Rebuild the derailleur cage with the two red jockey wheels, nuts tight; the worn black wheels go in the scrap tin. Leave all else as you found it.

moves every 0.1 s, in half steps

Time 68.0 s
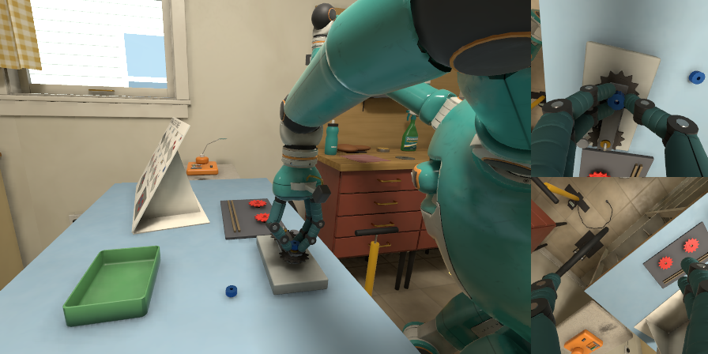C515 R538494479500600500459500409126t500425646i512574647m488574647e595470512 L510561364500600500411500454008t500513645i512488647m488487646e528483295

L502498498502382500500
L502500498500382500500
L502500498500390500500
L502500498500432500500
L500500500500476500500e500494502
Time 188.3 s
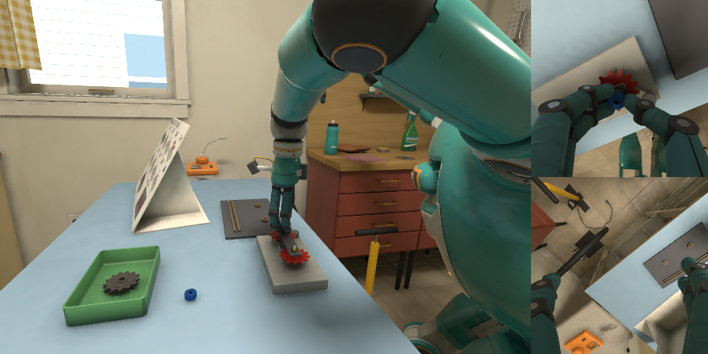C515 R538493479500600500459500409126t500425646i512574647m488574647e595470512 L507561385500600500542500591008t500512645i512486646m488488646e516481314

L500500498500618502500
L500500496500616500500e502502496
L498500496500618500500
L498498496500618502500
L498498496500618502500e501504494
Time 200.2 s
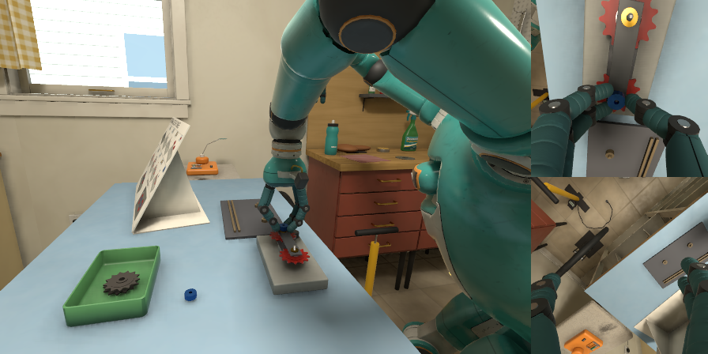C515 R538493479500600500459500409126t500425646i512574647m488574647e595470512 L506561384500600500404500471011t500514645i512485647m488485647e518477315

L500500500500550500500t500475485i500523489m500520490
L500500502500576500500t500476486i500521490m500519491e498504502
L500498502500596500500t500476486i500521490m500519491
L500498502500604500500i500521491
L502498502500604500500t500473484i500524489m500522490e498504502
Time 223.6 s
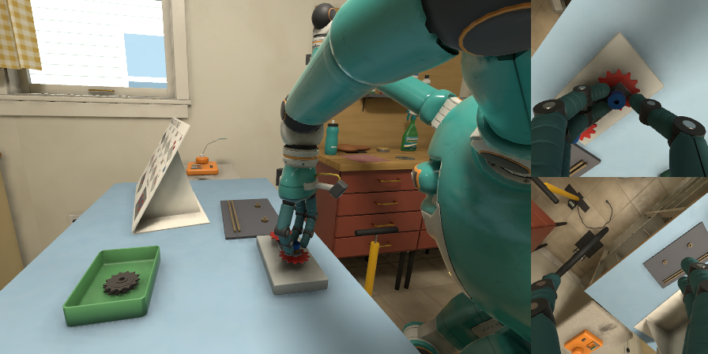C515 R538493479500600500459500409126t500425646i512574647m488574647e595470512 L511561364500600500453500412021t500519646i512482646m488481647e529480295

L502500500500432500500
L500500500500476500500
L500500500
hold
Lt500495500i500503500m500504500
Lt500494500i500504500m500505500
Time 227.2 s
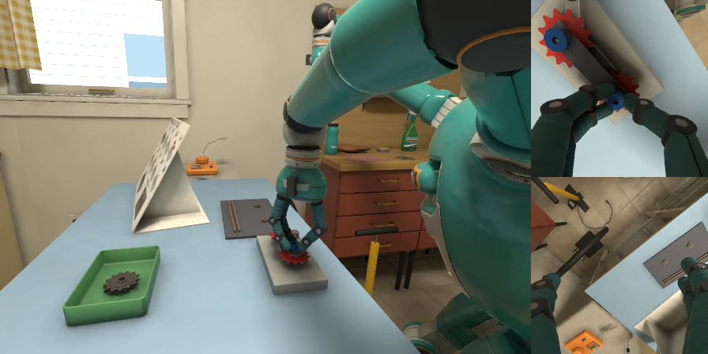C515 R538493479500600500459500409126t500425646i512574647m488574647e595470512 L512561364500600500578500438008t500512646i512487646m488487646e529482294

L498498498498610500500
L498498500500568500500e500496504
L500500500500524500500
hold
hold
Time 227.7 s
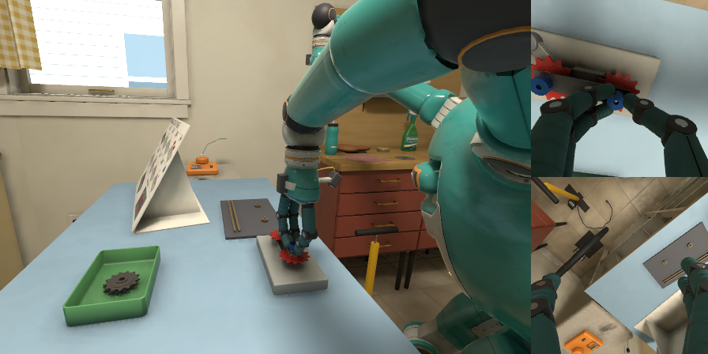C515 R538493479500600500459500409126t500425646i512574647m488574647e595470512 L512561364500600500536500407008t500512646i512487646m488487646e529482294

Lt500490496i500507497m500508497
L500498500500494500500t500497499i500502499m500503499
L500498502500472500500t500501500i500499500m500499500
L500500502500444500500t500502500i500498500m500498500
L502500502500414500500t500503500i500496500m500497500
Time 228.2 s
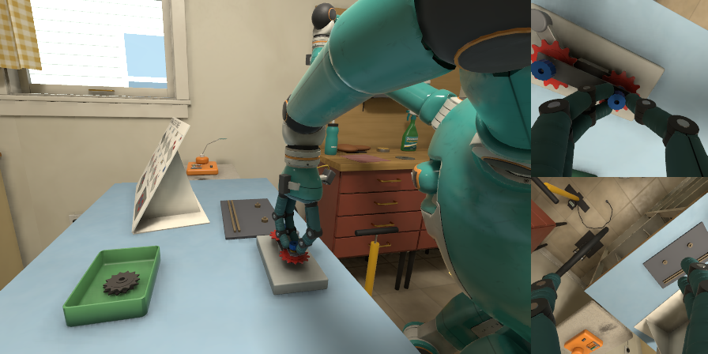C515 R538493479500600500459500409126t500425646i512574647m488574647e595470512 L512561364500600500562500422013t500515646i512485646m488484647e529482294

L502500502502392500500t500503500i500495500m500496500
L500500502502384500500t500506499i500494500m500495500e500494504
L500500502502382500500t500504499i500498500m500497499
L500500504502382500500m500500499
L500500502500382500500m500501500
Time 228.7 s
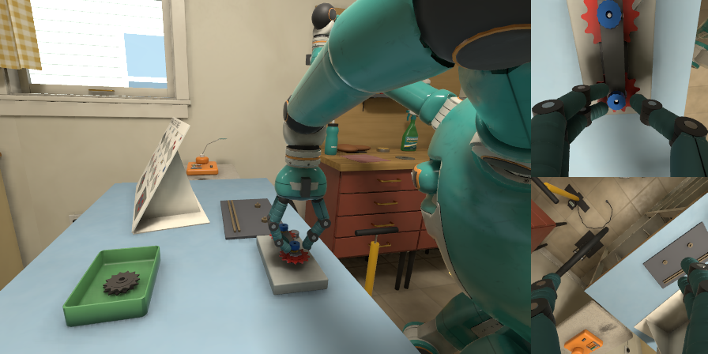C515 R538493479500600500459500409126t500425646i512574647m488574647e595470512 L512561365500600500598500519022t500520645i512481646m488480646e528482295

L498500502500382500500e498494504
L498500502502380500500
L498500502502382500500
L498500502502382500500
L498500500500382500500e498494504
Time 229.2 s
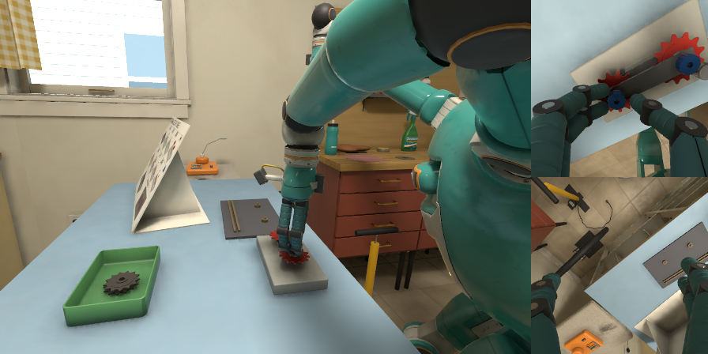C515 R538493479500600500459500409126t500425646i512574647m488574647e595470512 L511561365500600500525500597022t500520645i512481646m488481647e528482295

L498500500500382500500
L496500500502380500500
L496500498502382500500
L498500498500382500500e500496502
L500500498500382500500
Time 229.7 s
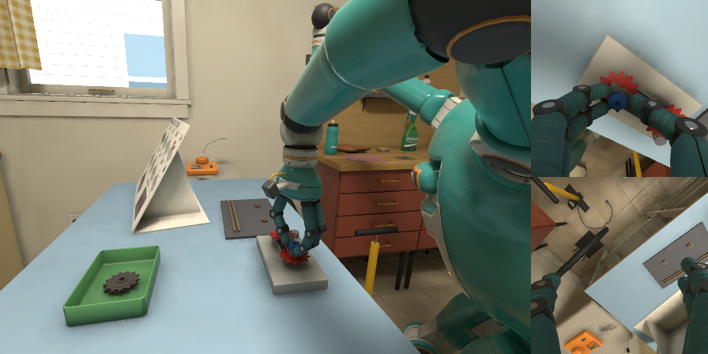C515 R538494479500600500459500409126t500425646i512574647m488574647e595470512 L511561365500600500424500565022t500520645i512481646m488481647e528481296

L498500498502382500500
L498500496502382500500e504496498
L500500496500382500500
L502498498500382500500
L502500498502382500500e504496498
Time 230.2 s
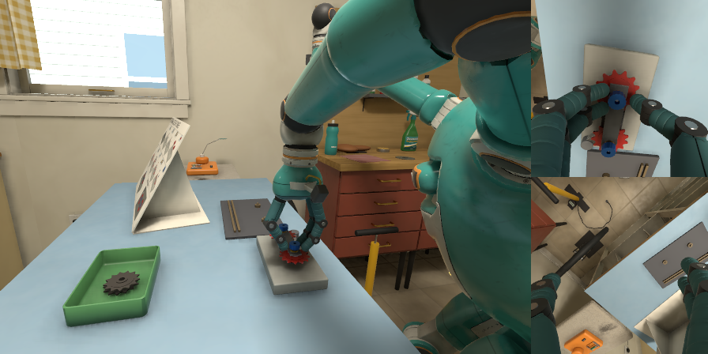C515 R538493479500600500459500409126t500425646i512574647m488574647e595470512 L511561364500600500409500460022t500520645i512481646m488481647e528481295

L502502498502382500500
L502500498502382500500
L502500498500390500500
L502500498500430498500
hold
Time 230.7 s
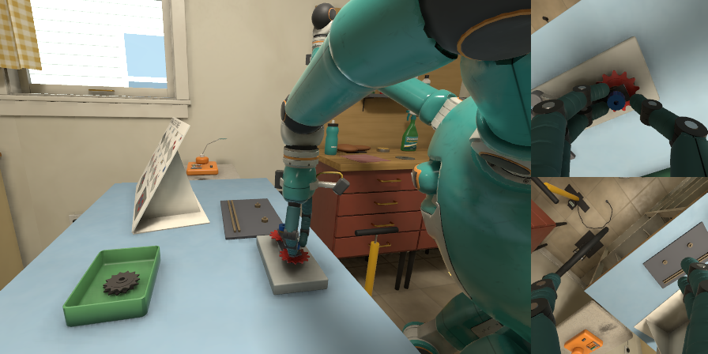C515 R538493479500600500459500409126t500425646i512574647m488574647e595470512 L511561364500600500471500404022t500520645i512481646m488481647e529481295

hold
L500500500500500502500
hold
hold
Lt500497500i500503500m500504500
L500498502t500496500i500504500m500505500
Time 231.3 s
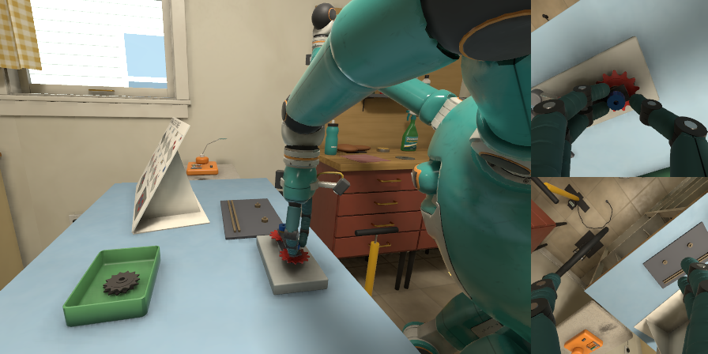C515 R538493479500600500459500409126t500425646i512574647m488574647e595470512 L511561364500600500471500404019t500519645i512482646m488483647e529481295

Lt500496500i500504500m500505500
Lt500496500i500504500m500505500
Lt500496500i500504500m500505500
L498500500500504500500t500496500i500504500m500500499
L498502500500528500500t500501500i500505500m500500499
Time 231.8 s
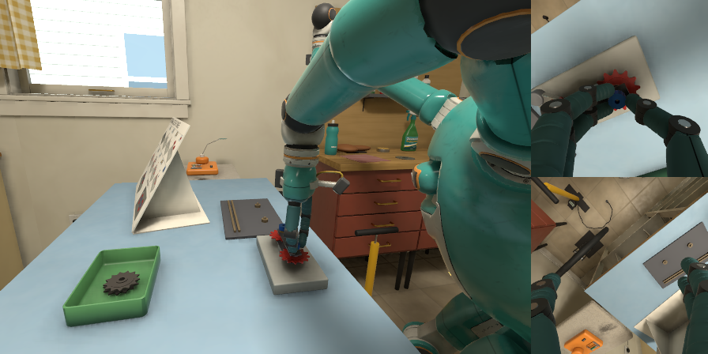C515 R538493479500600500459500409126t500425646i512574647m488574647e595470512 L511561364500600500467500405011t500514646i512487647m488486647e529480295

L498502500500556500500t500496498i500503499m500505498e500496502
L498500500500584500500t500492497i500505498m500509498
L498500500498606500500t500490496i500506497
L498500500498616500500i500507497
L498500502498618500500t500490496i500508497m500508497e498496504
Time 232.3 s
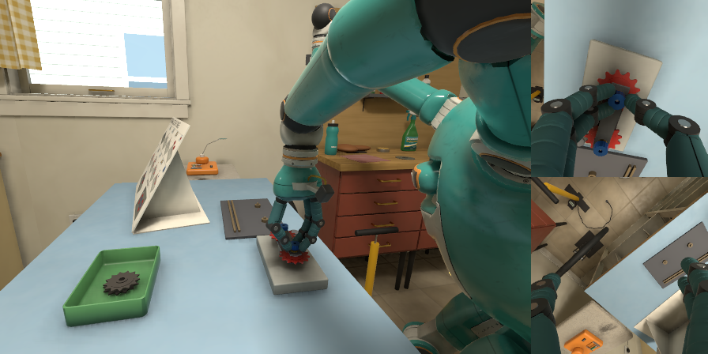C515 R538494479500600500459500409126t500425646i512574647m488574647e595470512 L510561364500600500406500467009t500513645i512487647m488488647e528481295

L498500502498618500500t500489495i500509496m500510496
L498500502498618500500t500488495
L500500502500618500500
L500500502500618500500i500509496e500498500
L500500502500618500500
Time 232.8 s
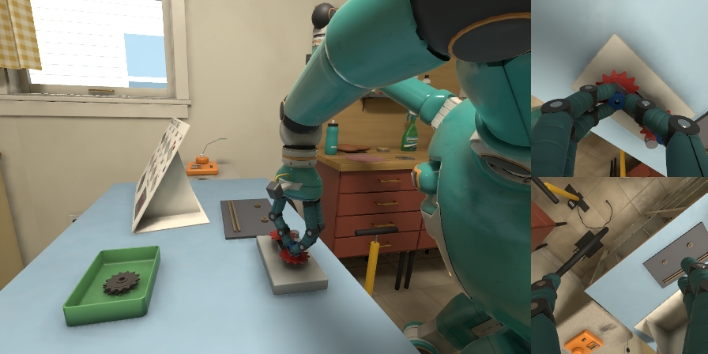C515 R538493479499600500459500409126t500425646i512574647m488574647e595470512 L511561365500600500429500571008t500513645i512488646m488488647e528481296

L502500502498618502500
L502500502498618502500
L502500502500618500500e500498502
L502500502500618500500
L502500500500618500500
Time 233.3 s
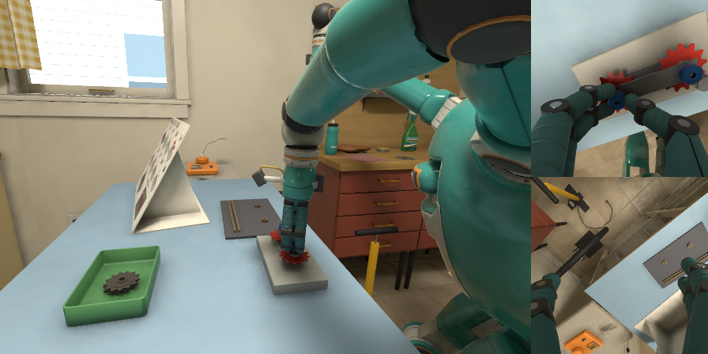C515 R538493479500600500459500409126t500425646i512574647m488574647e595470512 L511561365500600500523500597008t500513645i512487646m488488647e528481296

L502500500498618500500
L502500500498618500500e500500500
L502500498500618500500
L502500498500620500500
L502500498500618500500
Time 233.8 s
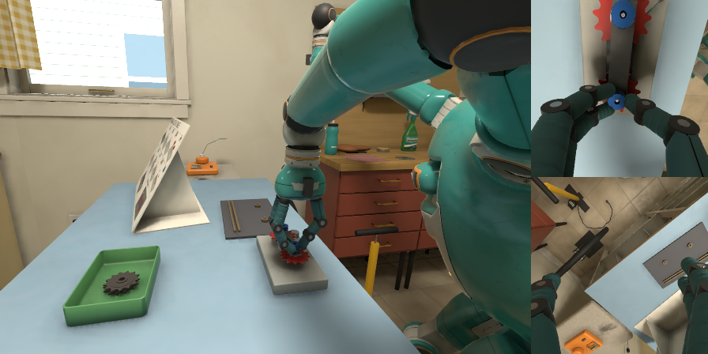C515 R538493479500600500459500409126t500425646i512574647m488574647e595470512 L512561365500600500598500522008t500513645i512487646m488488647e528482295

L500500498500616500500e504498496
L500500498498618500500
L500500498498620500500
L498500498498620500500
L498500498500610500500e502498500
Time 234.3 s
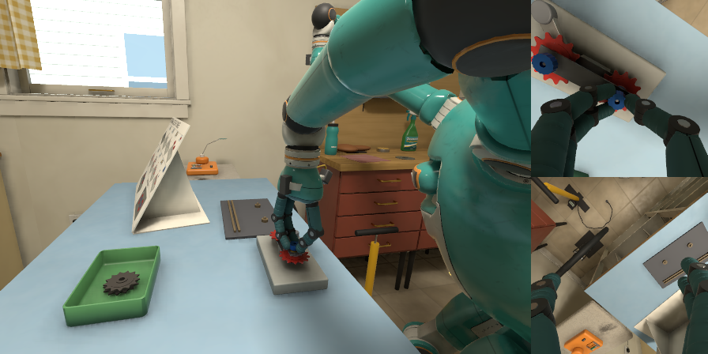C515 R538493479500600500459500409126t500425646i512574647m488574647e595470512 L511561364500600500554500416008t500513645i512488646m488488647e528483294

L500500498500568500500
L500500500500524500500
L500500500t500491496i500508497m500508497
Lt500493497i500506498m500506498
Lt500494498i500505498m500505499
Lt500498499i500502499m500502499
L500500500500494500500t500501500i500499500m500499500
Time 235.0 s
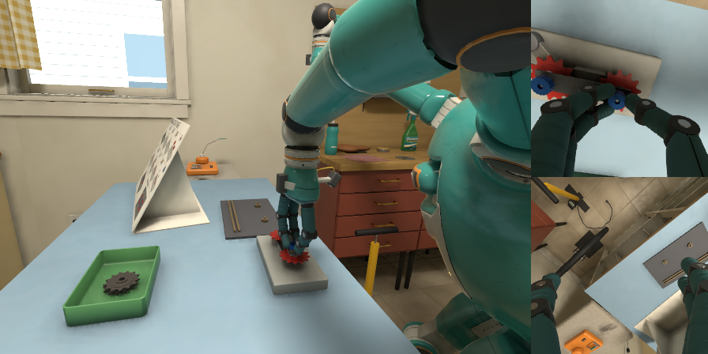C515 R538493479500600500459500409126t500425646i512574647m488574647e595470512 L511561364500600500536500407009t500514645i512487646m488487647e529482294

L502500500500472500500t500502500i500498500m500498500
L502500500500444500500t500503500i500497500m500497500
L502500502500414500500t500504500i500496500m500496500
L502500502500394500500t500503500
L500500502502384500500t500501500e500494504
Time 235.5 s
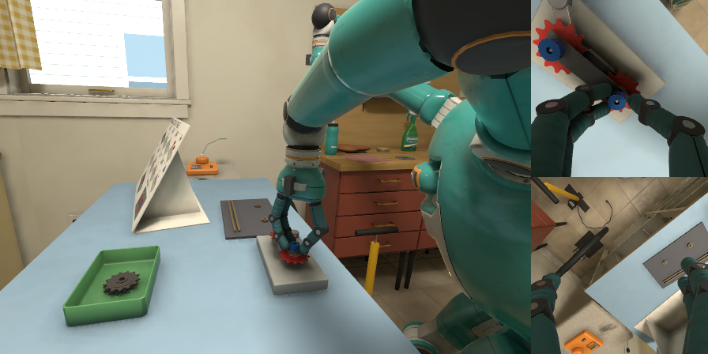C515 R538493479500600500459500409126t500425646i512574647m488574647e595470512 L512561364500600500583500445018t500518645i512483646m488483647e528483294

L500500502502382500500m500499500
L500498504502382500500t500501500
L500500504502380500500i500499500
L498500502502382500500e500494502
L498500502502382500500
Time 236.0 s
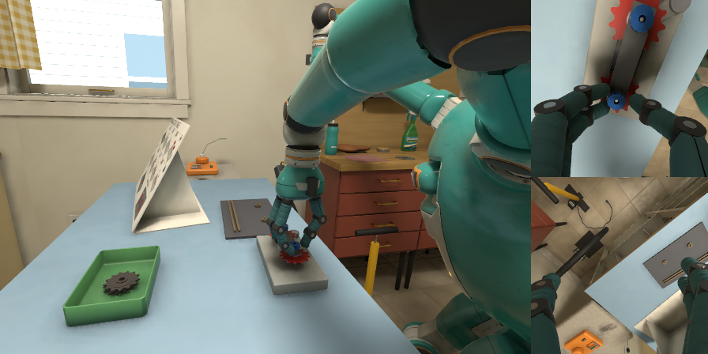C515 R538493479500600500459500409126t500425646i512574647m488574647e595470512 L512561365500600500591500541020t500519645i512482647m488482647e528482295

L498500502500382500500
L498500500500382498500
L496500500502380500500e500496502
L496500500502382500500
L498500500500384500500
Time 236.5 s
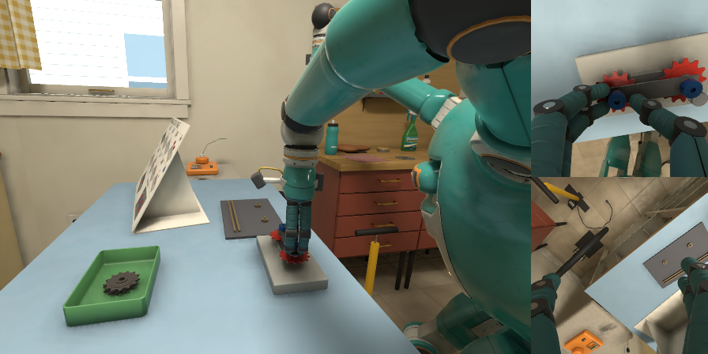C515 R538493479500600500459500409126t500425646i512574647m488574647e595469512 L511561365500600501492499600021t500519645i512481647m488482647e528481296

L498500498500382500500
L498500498500382500500e502494500
L498500498502382500500
L498500498502380500500
L500500496500382500500e502496500
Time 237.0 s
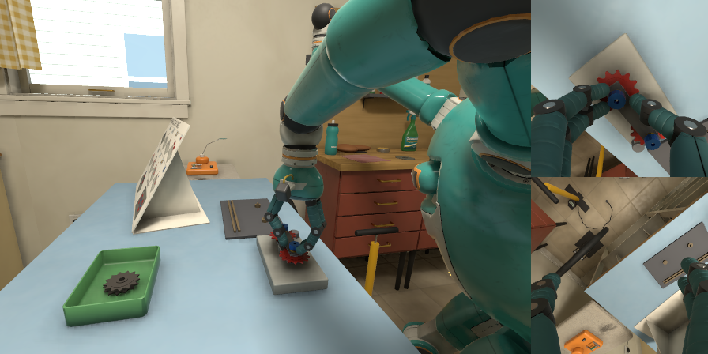C515 R538493479500600500459500409126t500425646i512574647m488574647e595470512 L510561365500600500406500535021t500519645i512481647m488482647e528481295

L500500496500384500500
L500500498500390500500
L500500498500432500500
L500500500500476500500
hold
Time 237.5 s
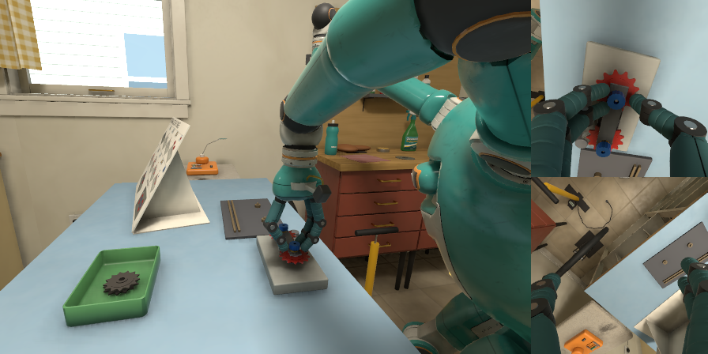C515 R538493479500600500459500409126t500425646i512574647m488574647e595470512 L510561364500600500407500462021t500519645i512481647m488482647e528481295

hold
Lt500496500i500504500m500505499
Lt500495500i500505500m500506499
Li500505500m500506500
Lt500495500i500505500m500501500
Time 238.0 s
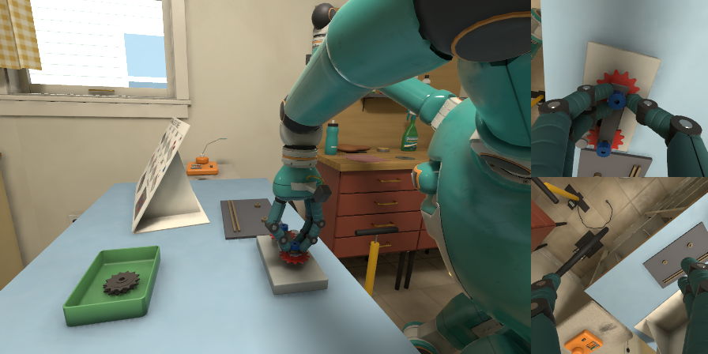C515 R538493479500600500459500409126t500425646i512574647m488574647e595470512 L510561364500600500407500462012t500515645i512485647m488486647e528481295

Lt500499500i500501500m500501500
L500500500500504500500t500488495i500509496m500510496
L500500502500524500500t500479489i500517492m500518492
L500500502500550500500t500476487i500519491m500520491
L500500502500576500500e500496502
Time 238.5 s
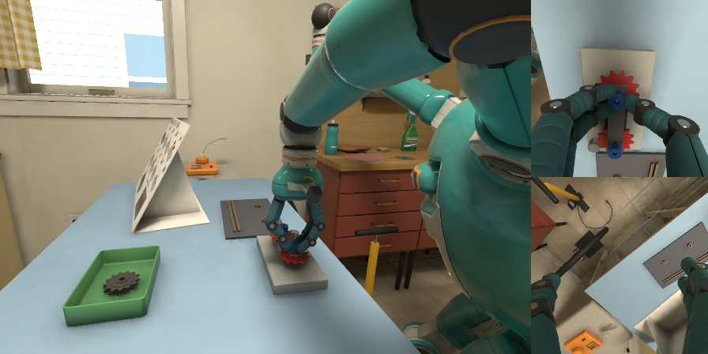C515 R538493479500600500459500409126t500425646i512574647m488574647e595470512 L510561364500600500401500488007t500512645i512488646m488488646e528481296

L500500502500596500500t500477487i500518492
L500500504500602500500m500519491
L500500504500604500500t500475486i500520491m500520491
L502500502498606500500t500472483i500523489m500523489e498496502
L502500502498604502500t500469480i500526487m500526487
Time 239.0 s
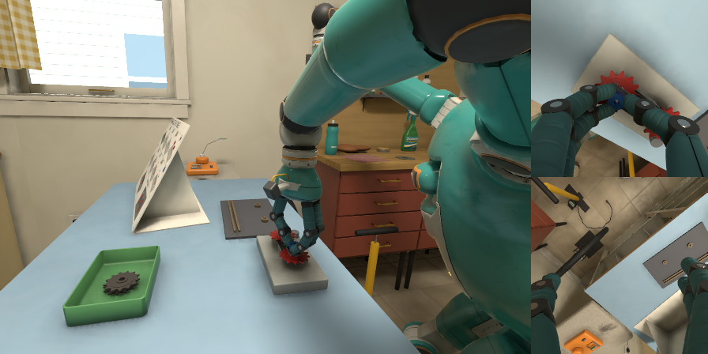C515 R538493479500600500459500409126t500425646i512574647m488574647e595470512 L511561365500600500435500576006t500512644i512488646m488489646e528481296

L502500502500604502500i500525487m500525487
L502498502500604500500t500474485i500521490m500521490
L502498502500604500500t500473484i500523489m500523489e500500502
L502500502500606500500t500477487i500519491m500519491
L502498500500606500500t500477488
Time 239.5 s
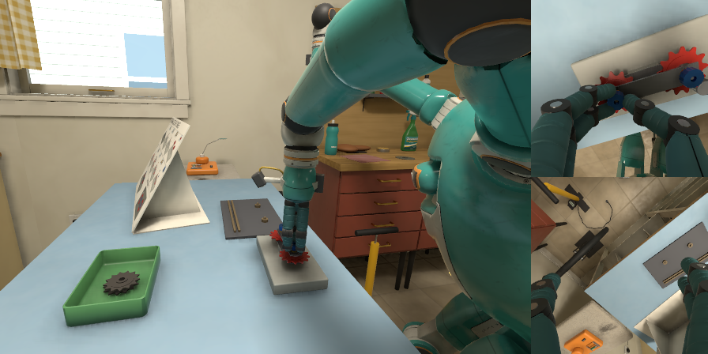C515 R538493479500600500459500409126t500425646i512574647m488574647e595470512 L511561365500600500527500596006t500512644i512488646m488489646e528481296

L502500500500604500500t500474485i500522489m500522489
L502500500500606500500i500521490m500521490e502498500
L502498500500606500500t500477487i500519491m500519491
L502500500500604500500t500477488
L500500498500598500500t500474485i500521490m500521490
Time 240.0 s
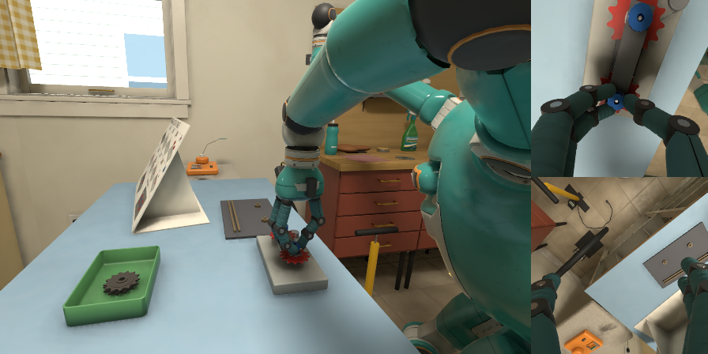C515 R538493479500600500459500409126t500425646i512574647m488574647e595470512 L512561365500600500595500530007t500512644i512488646m488489646e528482295

L500500500500562500500t500471482i500524488m500524488
Lt500468479i500527486m500526486
L500500502500504500500
hold
L500498502500504500500t500469480
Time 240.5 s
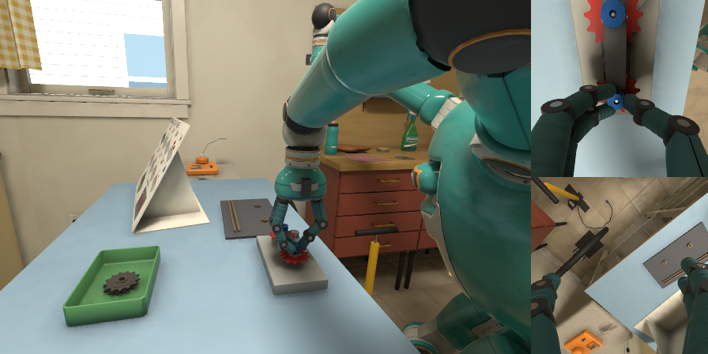C515 R538493479500600500459500409126t500425646i512574647m488574647e595470512 L512561365500600500599500512006t500512644i512488646m488489646e528482295

L500498500500526500500
L500500500500546500500e502494500
L500500500500536500500
hold
hold
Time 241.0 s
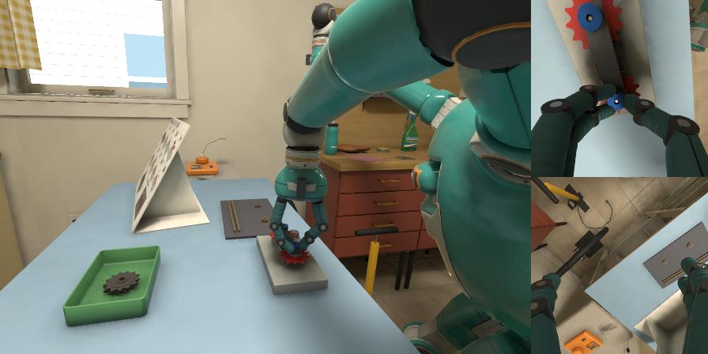C515 R538493479500600500459500409126t500425646i512574647m488574647e595470512 L512561364500600500599500489006t500512644i512488646m488489646e528482295

L500498500500526500500
L500498500500550500500
L500500500500538500500
hold
hold
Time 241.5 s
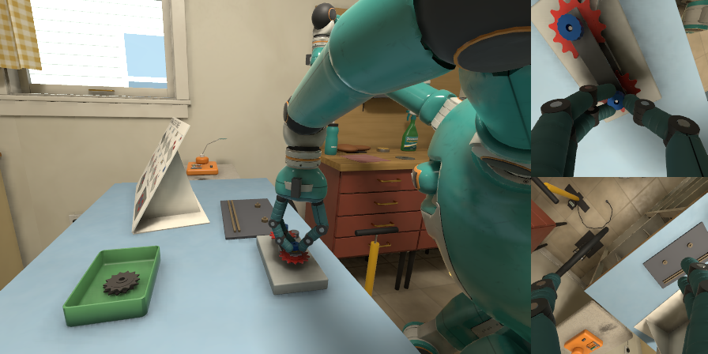C515 R538493479500600500459500409126t500425646i512574647m488574647e595470512 L512561364500600500594500466006t500512644i512488646m488489646e528482295

Lt500476486i500521490m500519490
Lt500491496i500507497m500507497
Lt500501500i500499500m500499500
Lt500502500i500498500m500498500
L500500502t500503500i500497500m500497500
L500494502t500503500i500497500m500496500
